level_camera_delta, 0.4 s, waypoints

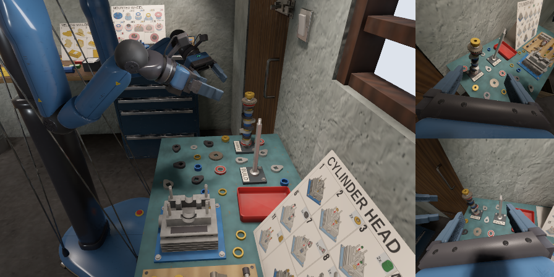R -1 268 676, 79 50 36, 42 0 -91, 94. L 16 336 909, 59 55 -60, -72 2 -69, 94. Base. Camera 589, -1 54 84, 100 2 0

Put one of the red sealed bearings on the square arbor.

R500500500 L389602445511552509500
